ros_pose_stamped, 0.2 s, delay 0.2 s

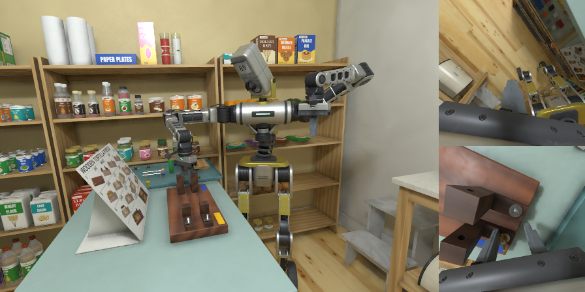R 364 -357 71, 0 0 -100, -50 -87 0, 46. L 380 200 287, 0 0 -100, -48 -88 0, 0. Base. Camera 1345 4 439, -96 -19 -20, -19 98 -4
right_pose: {position: {x: 0.3643, y: -0.3569, z: 0.0713}, orientation: {x: 0.966, y: -0.257, z: -0.001, w: 0.001}}
right_gripper: {position: 0.0461}
left_pose: {position: {x: 0.3802, y: 0.2001, z: 0.2874}, orientation: {x: -0.969, y: 0.245, z: 0.000, w: 0.001}}
left_gripper: {position: 0.0000}
base: {forward: 0.0000, left: 0.0000, turn_left: 0.000}

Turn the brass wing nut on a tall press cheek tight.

right_pose: {position: {x: 0.3394, y: -0.3698, z: 0.0708}, orientation: {x: 0.966, y: -0.259, z: 0.000, w: 0.002}}
right_gripper: {position: 0.0458}
left_pose: {position: {x: 0.3800, y: 0.2000, z: 0.2876}, orientation: {x: -0.969, y: 0.245, z: 0.000, w: 0.001}}
base: {forward: -0.0001, left: 0.0000, turn_left: 0.000}
